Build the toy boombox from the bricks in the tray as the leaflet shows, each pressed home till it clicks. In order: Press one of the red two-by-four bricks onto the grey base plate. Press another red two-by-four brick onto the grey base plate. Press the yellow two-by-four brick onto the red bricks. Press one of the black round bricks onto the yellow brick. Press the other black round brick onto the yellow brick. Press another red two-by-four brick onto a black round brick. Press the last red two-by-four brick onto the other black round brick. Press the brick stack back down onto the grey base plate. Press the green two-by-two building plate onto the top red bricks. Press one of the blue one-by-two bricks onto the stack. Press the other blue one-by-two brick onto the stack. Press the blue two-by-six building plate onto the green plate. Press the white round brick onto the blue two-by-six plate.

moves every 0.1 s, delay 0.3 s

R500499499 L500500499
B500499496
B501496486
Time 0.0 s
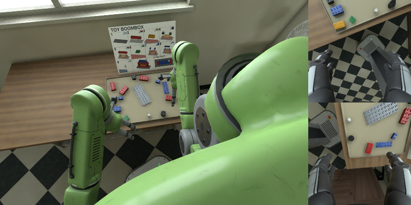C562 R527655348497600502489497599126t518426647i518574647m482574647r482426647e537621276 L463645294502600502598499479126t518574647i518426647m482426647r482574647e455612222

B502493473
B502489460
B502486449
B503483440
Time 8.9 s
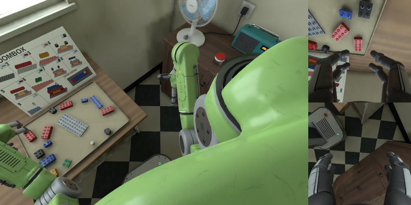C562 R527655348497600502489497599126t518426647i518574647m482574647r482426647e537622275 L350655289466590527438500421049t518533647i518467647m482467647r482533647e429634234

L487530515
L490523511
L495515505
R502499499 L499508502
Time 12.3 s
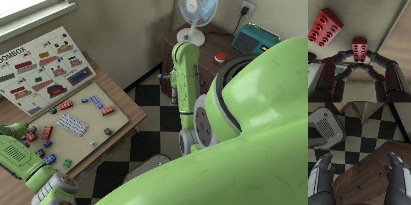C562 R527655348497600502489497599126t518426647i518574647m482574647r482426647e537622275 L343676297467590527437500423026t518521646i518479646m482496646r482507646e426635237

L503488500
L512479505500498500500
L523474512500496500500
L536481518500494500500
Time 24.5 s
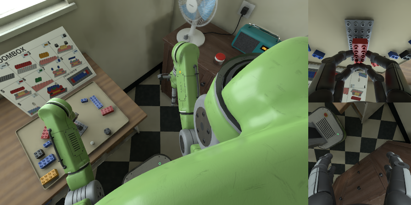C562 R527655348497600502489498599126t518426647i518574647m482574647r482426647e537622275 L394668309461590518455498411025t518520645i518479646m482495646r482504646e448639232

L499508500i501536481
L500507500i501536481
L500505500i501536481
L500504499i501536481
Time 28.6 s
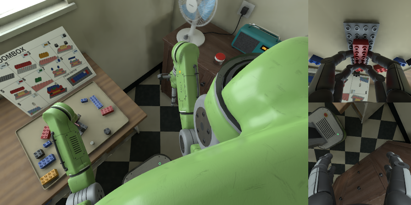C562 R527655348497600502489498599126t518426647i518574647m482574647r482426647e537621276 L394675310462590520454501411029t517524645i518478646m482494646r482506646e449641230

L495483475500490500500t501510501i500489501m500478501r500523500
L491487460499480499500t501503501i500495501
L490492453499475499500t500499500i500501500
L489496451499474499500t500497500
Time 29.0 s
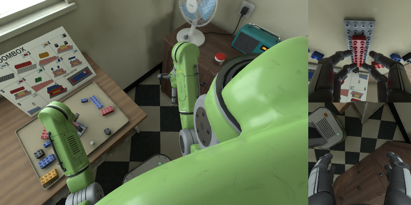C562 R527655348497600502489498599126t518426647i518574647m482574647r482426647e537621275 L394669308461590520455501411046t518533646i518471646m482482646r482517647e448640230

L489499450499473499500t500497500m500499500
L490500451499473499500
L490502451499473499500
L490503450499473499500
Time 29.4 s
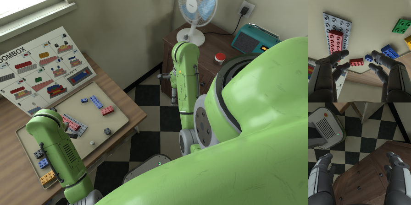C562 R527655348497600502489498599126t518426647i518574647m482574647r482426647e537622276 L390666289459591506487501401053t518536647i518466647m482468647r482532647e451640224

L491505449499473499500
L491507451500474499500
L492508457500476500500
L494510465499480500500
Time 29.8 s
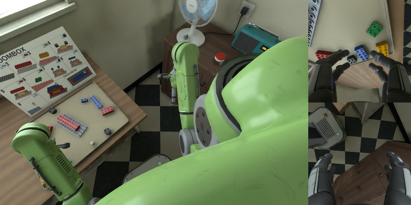C562 R527655348497600502489498599126t518426647i518574647m482574647r482426647e537622276 L385666267461592490526501404050t518533647i518467646m482467647r482533647e454640219

L497511478499488500500
L499509490
L500505497
hold
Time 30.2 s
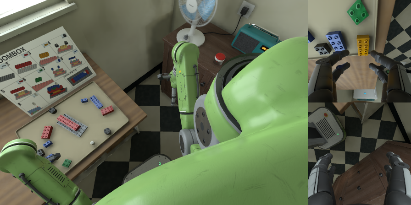C562 R527655348497600502489497599126t518426647i518574647m482574647r482426647e537622276 L382670249468592478558501418050t518533647i518467646m482467647r482533647e456640216

hold
L500500499
hold
hold
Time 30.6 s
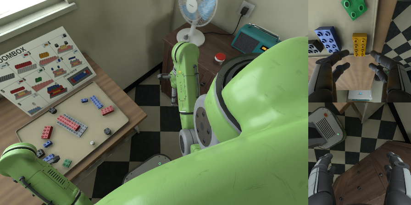C562 R527655348497600502489498599126t518426647i518574647m482574647r482426647e537622276 L382672246469592476561500421050t518533647i518467646m482467647r482533647e457641215

L501503500500499500500t500497500i500503500m500503500r500497500
L502507501t500495500i500505500m500505500r500495500
L502507501t500495500m500505500r500495500
L501505501500499499500t500495500i500505500m500505500r500495500
L501504500t500495500i500505500m500505500r500495500
Lt500495500i500505500m500505500r500495500
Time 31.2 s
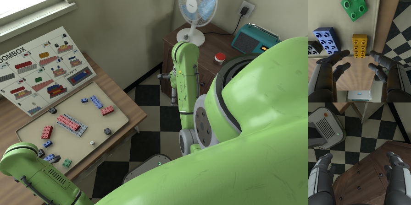C562 R527655348497600502489497599126t518426647i518574647m482574647r482426647e537622276 L382674247469592476562500421045t518531647i518469646m482470647r482531647e457641215

Lt500495500i500505500m500505500r500495500
L500500499t500495500i500505500m500505500r500495500
Lt500495500i500505500m500505500r500495500
Lt500500499i500499500m500505500r500495500
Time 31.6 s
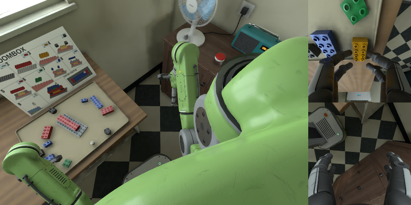C562 R527655348497600502489498599126t518426647i518574647m482574647r482426647e537622276 L383676247470592475562499422033t518524647i518475646m482476647r482525647e457641215

Li500499500m500505500r500495500
Lm500505500r500495500
Lm500505500r500495500
Lt500501501m500505500r500495500
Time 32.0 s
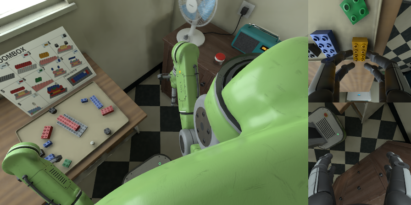C562 R527655348497600502489497599126t518426647i518574647m482574647r482426647e537622276 L382676247470592475562499422029t518522647i518477647m482481647r482519647e457641215

Lm500506500r500495500
Lm500506500r500495500
Lm500506500r500495500
Lm500505500r500495500
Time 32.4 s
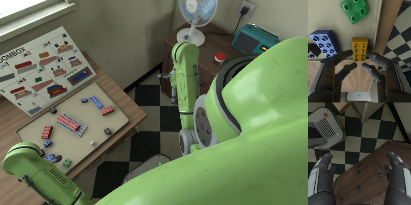C562 R527655348497600502489498599126t518426647i518574647m482574647r482426647e537622276 L382676247470592475562499422030t518522646i518476647m482486647r482514647e457641215

Lt500497499i500503499m500502499r500498499
Lt500487496i500518495m500515492r500485493
Lt500496500i500503500m500502500r500496500
Lt500492498i500511497m500512495r500488495
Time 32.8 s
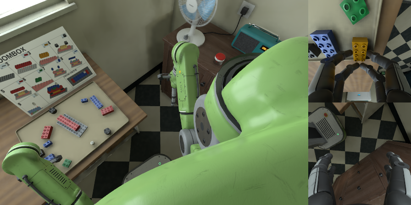C562 R527655348497600502489498599126t518426647i518574647m482574647r482426647e537622276 L382676247470592475562499422031t518523647i518476647m482493647r482508647e457641215

Lt500482492i500526489m500526485r500475485
Lt500473486i500538479m500537473r500464474
L501499500t500474487r500465475
L501494501t500474488i500538480m500537474r500465475
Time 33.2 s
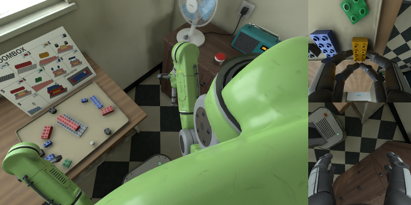C562 R527655348497600502489498599126t518426647i518574647m482574647r482426647e537622276 L382676247470592475562499422028t518521647i518477647m482494647r482506647e457641215

L501488504500502501500
L501484517500508500500m500536474
L501482532500515500500
L502484542500520500500
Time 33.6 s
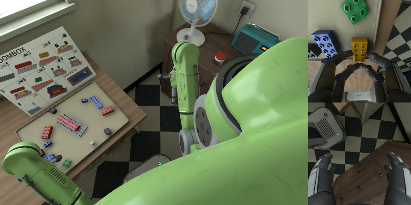C562 R527655348497600502489498599126t518426647i518574647m482574647r482426647e537622276 L383675247470592475562499422025t518519646i518478646m482496646r482505646e457641215

L503489545500523500500
L503492546500525500500
L503493547501525499500
L503494547501525499500
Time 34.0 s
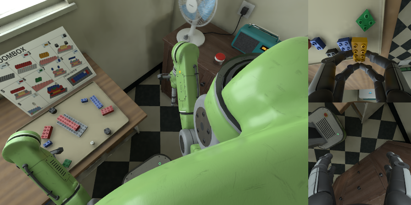C562 R527655348497600502489497599126t518426647i518574647m482574647r482426647e537622276 L383668260465592482545499411025t518519646i518478646m482496646r482505646e453640219

L504495547501525500500
L504496547501525500500
L504497547501525500500
L504499545501524500500
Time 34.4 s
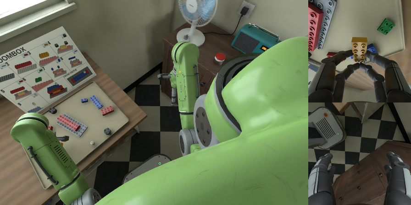C562 R527655348497600502489497599126t518426647i518574647m482574647r482426647e537622276 L384665281461592495509499400025t518519646i518478646m482496646r482505646e448639227

L504501541501522499500
L503503533501518499500
L502505523501513500500
L501506511501507500500
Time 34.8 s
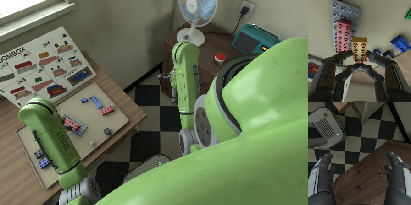C562 R527655348497600502489497599126t518426647i518574647m482574647r482426647e537622275 L385664303462592509473498404025t518519646i518478646m482496646r482505646e444638236

L500506503
hold
L500500499501500500500
hold
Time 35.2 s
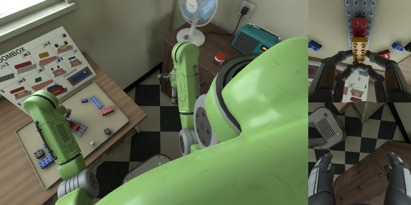C562 R527655348497600502489498599126t518426647i518574647m482574647r482426647e537622275 L386666314466592516454498411025t518519646i518478646m482496646r482505646e442637240

hold
hold
hold
hold
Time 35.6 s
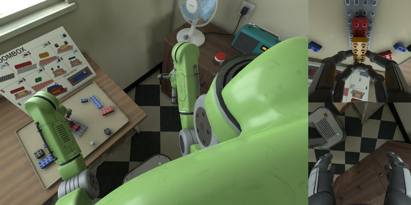C562 R527655348497600502489498599126t518426647i518574647m482574647r482426647e537622275 L386667314466592517454499411025t518519646i518478646m482496646r482505646e442637240

L500501499501500500500
L499502499
L499502498
L500502498
hold
L501501499
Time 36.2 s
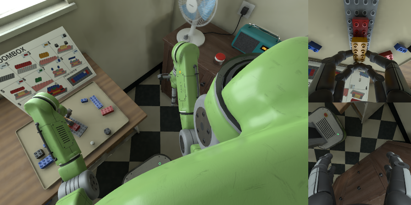C562 R527655348497600502489498599126t518426647i518574647m482574647r482426647e537622275 L386668314466592518454500411025t518519646i518478646m482496646r482505646e442637240

L500501500
L500501500
hold
hold
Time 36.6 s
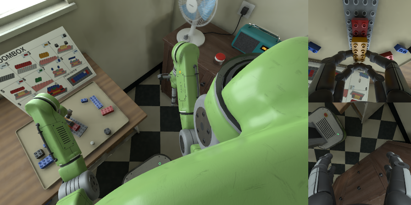C562 R527655348497600502489498599126t518426647i518574647m482574647r482426647e537622275 L386669314466592518454500411025t518519646i518478646m482496646r482505646e442638239

hold
L501505499
L500509499500501500500
L500512499
L500516499
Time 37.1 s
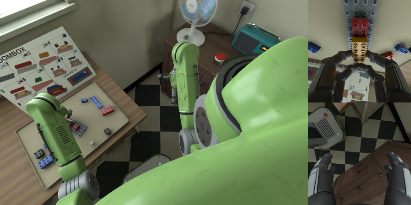C562 R527655348497600502489498599126t518426647i518574647m482574647r482426647e537622275 L386669314466592518454500411025t518519646i518478646m482496646r482505646e442638239

L501519498
L500520498
L500520498
hold
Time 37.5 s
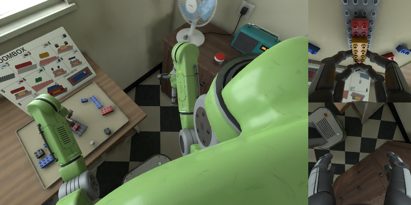C562 R527655348497600502489497599126t518426647i518574647m482574647r482426647e536622276 L385671315465592519453500412024t518519646i518479645m482496646r482505646e441638240

hold
L500510498t500486495i500520494m500520490r500480490
L500504498t500499500i500501500m500501500r500499500
L500502498t500501500i500500501m500499500r500501500
L500499498t500501500i500499500m500499499r500501499
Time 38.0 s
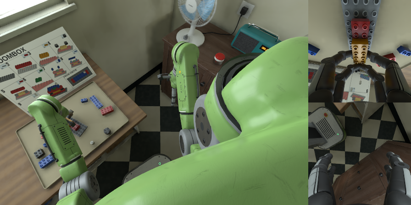C562 R527655348497600502489497599126t518426647i518574647m482574647r482426647e536622276 L385671315465592519453501412024t518520646i518479645m482496646r482505646e441638240

L501495498t500502499m500499499r500501499
L500491498t500502500i500499500m500498500r500502500
L497487501501499501500t500509500i500491500m500488500r500512500
L493488504500496501500t500514500i500484500m500477500r500523500
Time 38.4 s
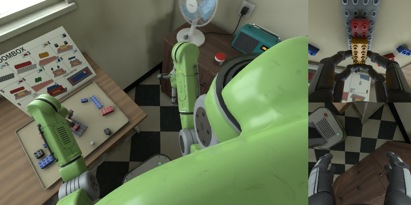C562 R527655348497600502489498599126t518426647i518574647m482574647r482426647e537622275 L386671314466592518453500412029t518522646i518477646m482494647r482507647e442638239

L484491510500489501500t501511500i500487500m500477500r500522500
L474495515501481501500t501504500i500494500
L470498517501477502500t500499501i500500501r500507500
L470500517500477503500t500497501i500503501
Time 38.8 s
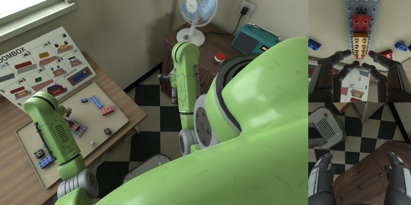C562 R527655348497600502489497599126t518426647i518574647m482574647r482426647e537622276 L384667315465592517455500410046t518531646i518469646m482483647r482518646e441637241

L470502517500477503500i500504500
L471505517501477502500i500503500
L475509515501479502500
L480511512501483503500
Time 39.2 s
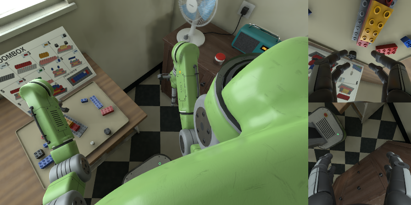C562 R527655348497600502489497599126t518426647i518574647m482574647r482426647e537622275 L373666321460591507481500402055t518535647i518463646m482468647r482532646e434631254

L489510506501490502500
L497508501
L500504499
hold
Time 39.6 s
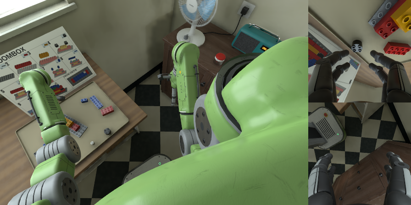C562 R527655348497600502489497599126t518426647i518574647m482574647r482426647e537622275 L360670328457590492517499401050t518533647i518467646m482467647r482533646e426621266

L501500499500500500500
hold
hold
hold
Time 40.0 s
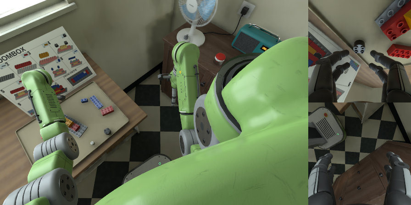C562 R527655348497600502489497599126t518426647i518574647m482574647r482426647e537622275 L359672329456590491520500402050t518533647i518467646m482467647r482533646e425621267

hold
hold
L500499499
hold
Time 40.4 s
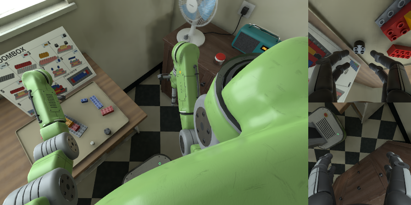C562 R527655348497600502489498599126t518426647i518574647m482574647r482426647e537622275 L359672328456590491520500402050t518533647i518467646m482467647r482533646e426621267

L500498499
hold
L500499499
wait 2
L501503499t500494500i500505500m500505500r500495500
L501506500
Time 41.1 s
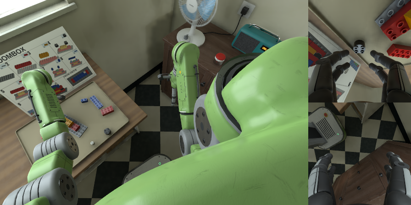C562 R527655348497600502489498599126t518426647i518574647m482574647r482426647e537622275 L359672329456590491520500402050t518533647i518467646m482467647r482533646e425620268

L500506500t500494500i500505500m500505500r500495500
L500505499t500494500i500505500m500505500r500495500
L500503499t500494500i500505500m500505500r500495500
L500502499t500494500i500505500m500505500r500495500
Lt500494500i500505500m500505500r500495500
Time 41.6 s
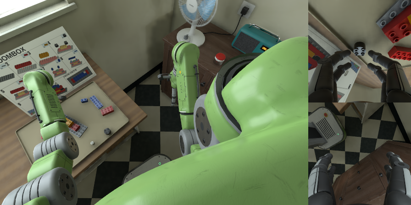C562 R527655348497600502489498599126t518426647i518574647m482574647r482426647e537622275 L359674329456590491520500402040t518527647i518471646m482472647r482528646e425620268

Lt500499500i500501500m500505500r500495500
Li500499500m500505500r500495500
Lm500505500r500495500
Lm500505500r500495500
